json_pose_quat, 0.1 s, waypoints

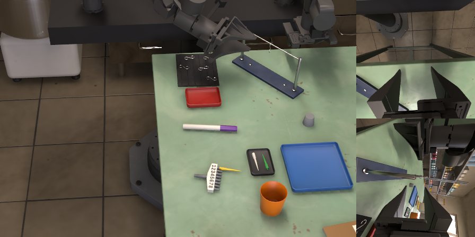R 406 124 109, 48 82 -31, 23 23 95, 44. L 308 299 31, -4 2 -100, -5 100 3, 75. Camera 1648 -173 1043, -72 6 -69, 8 100 1
{"right": {"position": [0.406, 0.124, 0.109], "rotation": [0.128, 0.244, 0.773, 0.571], "gripper": 0.044}, "left": {"position": [0.308, 0.299, 0.031], "rotation": [0.018, 0.027, -0.999, -0.012], "gripper": 0.075}}

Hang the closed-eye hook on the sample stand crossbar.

{"right": {"position": [0.404, 0.098, 0.129], "rotation": [0.129, 0.240, 0.769, 0.578]}}
